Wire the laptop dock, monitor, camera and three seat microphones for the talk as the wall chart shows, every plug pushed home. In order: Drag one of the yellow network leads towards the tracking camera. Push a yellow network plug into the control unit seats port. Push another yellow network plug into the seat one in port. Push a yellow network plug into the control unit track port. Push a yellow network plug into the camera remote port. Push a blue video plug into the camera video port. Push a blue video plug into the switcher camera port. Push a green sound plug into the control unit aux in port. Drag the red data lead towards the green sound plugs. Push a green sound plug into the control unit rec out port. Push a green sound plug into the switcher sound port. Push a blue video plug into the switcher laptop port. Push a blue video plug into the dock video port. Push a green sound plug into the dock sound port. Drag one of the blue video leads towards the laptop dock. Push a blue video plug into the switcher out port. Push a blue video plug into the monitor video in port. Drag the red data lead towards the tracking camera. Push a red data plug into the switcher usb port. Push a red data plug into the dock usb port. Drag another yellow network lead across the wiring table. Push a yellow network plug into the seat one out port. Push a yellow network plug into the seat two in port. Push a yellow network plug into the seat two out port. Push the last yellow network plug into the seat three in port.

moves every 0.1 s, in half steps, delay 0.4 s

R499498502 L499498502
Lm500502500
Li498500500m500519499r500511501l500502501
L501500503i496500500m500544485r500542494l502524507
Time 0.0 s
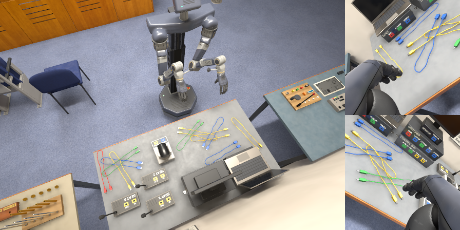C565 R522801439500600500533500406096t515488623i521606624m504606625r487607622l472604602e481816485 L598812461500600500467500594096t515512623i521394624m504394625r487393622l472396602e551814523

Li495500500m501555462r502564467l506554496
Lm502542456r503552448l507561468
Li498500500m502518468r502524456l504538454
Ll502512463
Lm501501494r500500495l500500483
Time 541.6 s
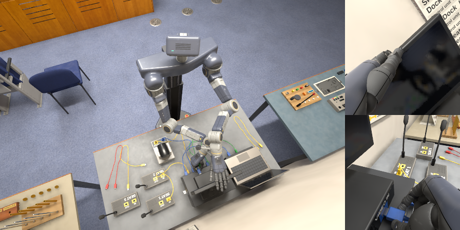C565 R546820293520583448408499462008t515530624i515561626m507545562r490543556l478542551e495797368 L562773282504594467487534593030t556396574i527355595m505346602r482355597l460377585e596761387

Rt504521493i504480492
Rt504522493i504479492 L500512504
Ll500501501
hold
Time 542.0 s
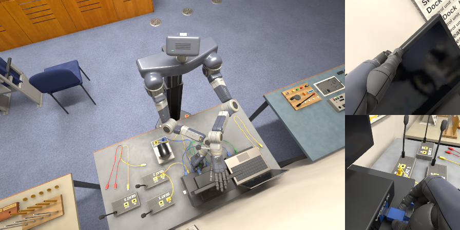C565 R546820293520583448408499462007t515530624i516561625m507545562r490543556l478542551e495796368 L562773282504594467487534593030t556396574i527356596m505346602r482355597l460377585e596761387

hold
hold
R502498498
R508498498t507530487i504469485m500500501
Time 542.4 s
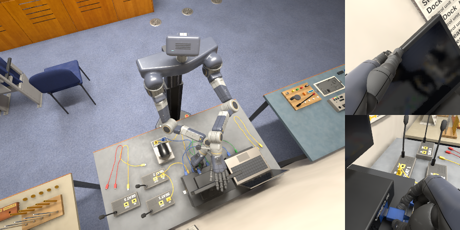C565 R546820293520583448408499462007t515531624i518561626m507545562r490543556l478542551e495796368 L562773282504594466487534593030t556396574i527355596m505346602r482355597l460378585e596761387

R514496496t508533485i505466483
R516498491t508534484i505466482 Li501507508
R514498488
R514500486
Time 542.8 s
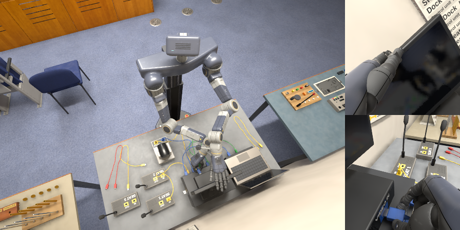C565 R546820293520583448408498462006t514531624i518561626m507545562r490543556l478542551e495796368 L562773282504594466487534593030t556396574i527355596m505346602r482355597l460378585e596761387

R515498483t505532485 Li501507507
R518500485 Ll500500501
R520500485t504532485 Li501508508
R522500485 Li500509508m500499498
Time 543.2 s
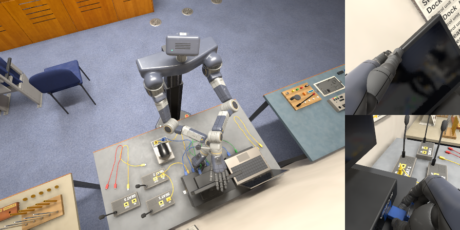C565 R548820292519583448407498462006t516532624i515562626m507545563r490543556l478542551e497794367 L562773282504594467487534593030t556396574i527355595m505346602r482355597l460377585e596761387

R524500485 Li501509508l500503503
Li501509509m499500500l501504504
Lm500501501l501503503
Ll500501501
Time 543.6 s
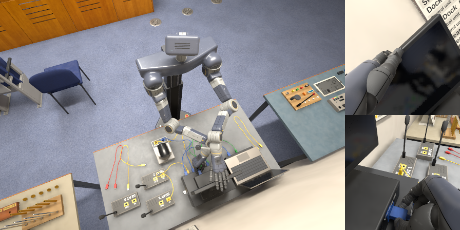C565 R548820291519583448407498463004t512535622i515564626m507545563r490543556l478542551e499793366 L562773282504594467486533593030t556396574i527357596m505346602r482355597l460376584e596761387

Li501509509
hold
R512500494
R506500500 Li501508509
R502500502
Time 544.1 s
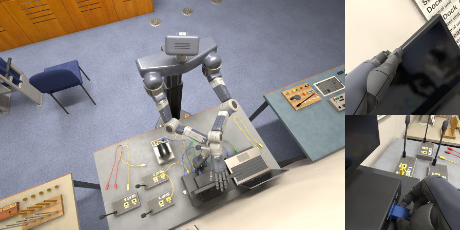C565 R549820291519584448407498464003t510537622i515566626m507545563r490543556l478542551e500792366 L562773282504594467487533593029t556396574i526358597m505347602r482355597l460377585e596760387

R500498504 Li501507508
R500498504 Li501507507l501500500
hold
hold
L500504506i500506507
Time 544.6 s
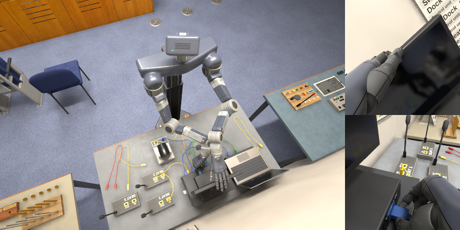C565 R549820291520583448407498463004t511537622i515566626m507545563r490543556l478542551e499793366 L562773282504594466487534593029t556396574i527357597m505347602r482355597l460378585e596760387

L500490506
L500470504l499500500
Rt506529486 L500452506
L506440514i499500500
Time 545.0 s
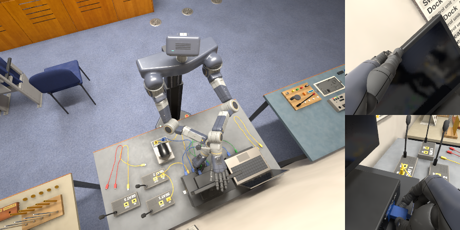C565 R549820291520583448407498462004t512536622i516565626m507545563r490543556l478542551e498794367 L562773282504594466487534593029t556396574i528357597m505347602r482355597l461377585e596761387

L519436525500496500500i499497496
L542440551498486502500i499496495e536482513
L560448574498476506500i500495494e555494526
L575462588498472508500e563504536
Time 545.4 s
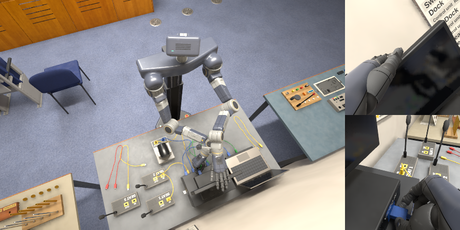C565 R548820291520583448407498462004t512536622i516565626m507545563r490543556l478542551e498794367 L562767282504595468487532594026t556396574i527363604m505347602r482355597l460377585e595757386

L581472593496472510500i500498498
L583482597496472510500
L583490597496472510500
L581492597496474508500
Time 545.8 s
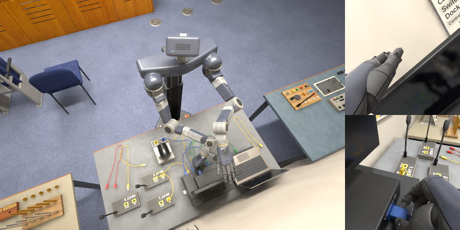C565 R548820291520583448408499462004t512536622i516565626m507545563r490543556l478542551e498794367 L570755292505595468477533592028t556396574i527359599m505347602r482355597l460377585e603754389

L581496597496474508500e550526558
L581500597494474508500e548526564
L581502597494474508500e542532569
Rt505529486 L579502597494476506500e534534569
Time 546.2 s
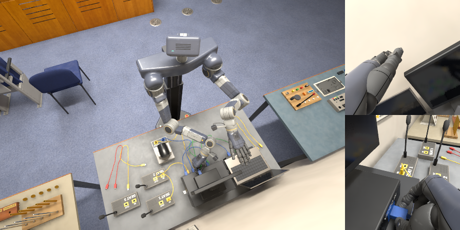C565 R548820291520583448407498462004t512536622i516565626m507545563r490543556l478542551e497794367 L588750312505594465456533583029t556396574i527357597m505347602r482355597l460377585e616759399

L579502599496476506500e530532569
L579502599496476506500e524532571
L577502600494476506500e520532575
L575502600494478504500e515532578
